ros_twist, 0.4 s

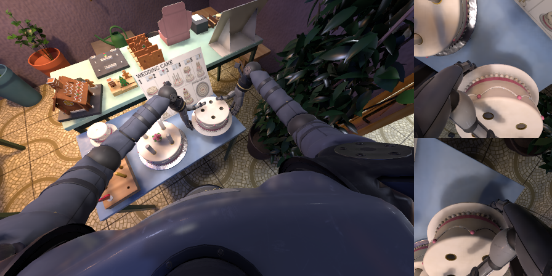R 543 -228 173, -11 87 -48, -3 -48 -87, 96, tips 15 -28 114, 21 123 113, 4 122 116, -13 124 111, -29 118 91. L 532 -97 170, 5 -88 -48, 11 -47 87, 96, tips 14 27 114, 22 -122 113, 4 -121 115, -12 -123 111, -29 -118 91. Base. Head -16 64. Camera 112 -18 769, 41 -12 -90, -28 -96 0

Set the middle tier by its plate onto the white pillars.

right_twist: {linear: {x: -0.022, y: 0.117, z: 0.112}, angular: {x: 0.00, y: -0.01, z: -0.12}}
right_gripper: {position: 0.096}
right_thumb: {thumb_x: 0.000, thumb_y: 0.000, thumb_z: 0.000}
right_index: {index_x: 0.000, index_y: -0.004, index_z: 0.002}
right_middle: {middle_x: 0.000, middle_y: 0.000, middle_z: 0.000}
right_ring: {ring_x: 0.001, ring_y: -0.002, ring_z: 0.002}
right_little: {little_x: 0.000, little_y: 0.000, little_z: 0.000}
left_twist: {linear: {x: -0.006, y: 0.121, z: 0.113}, angular: {x: 0.01, y: 0.00, z: -0.13}}
left_gripper: {position: 0.096}
left_thumb: {thumb_x: 0.000, thumb_y: 0.000, thumb_z: 0.000}
left_index: {index_x: 0.000, index_y: 0.003, index_z: 0.001}
left_middle: {middle_x: 0.000, middle_y: 0.000, middle_z: 0.000}
left_ring: {ring_x: -0.002, ring_y: 0.003, ring_z: -0.001}
left_little: {little_x: 0.000, little_y: 0.000, little_z: 0.000}
cmd_vel: {linear: {x: 0.000, y: 0.000}, angular: {z: 0.000}}
head: {pan: 0.00, tilt: 0.00}
